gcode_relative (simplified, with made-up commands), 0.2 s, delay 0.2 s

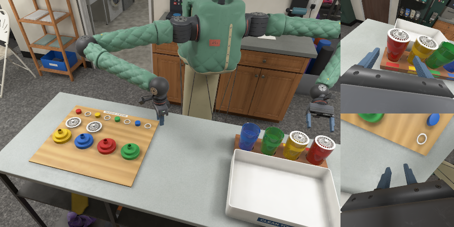R 574 -440 142, 0 0 -100, -99 -17 0, 35. L 766 317 153, 85 -39 -34, -42 -91 0, 92. Base. Camera 1441 -554 987, -73 14 -67, 18 98 1

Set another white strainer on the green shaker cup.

T1 G91 G1 X-16.9 Y-43.4 Z-6.4 A-0.4 B0.1 C0.7 S34.8
T2 G91 G1 X-0.2 Y-0.4 Z0.2
